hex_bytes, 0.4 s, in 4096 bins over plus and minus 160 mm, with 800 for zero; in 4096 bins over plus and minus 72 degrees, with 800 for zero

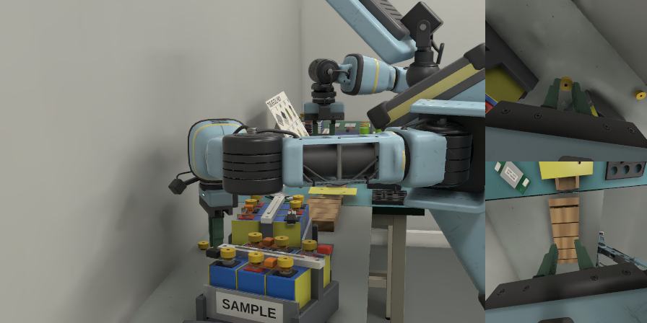R 224 311 1881, 0 100 -1, 100 0 -5, 32. L -62 426 1347, 0 100 0, -26 0 97, 24. Base. Camera 511, 0 18 98, 100 2 0

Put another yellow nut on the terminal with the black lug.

800800800800800800B4C4EF8C54FD7FE8026F9FFF800800800
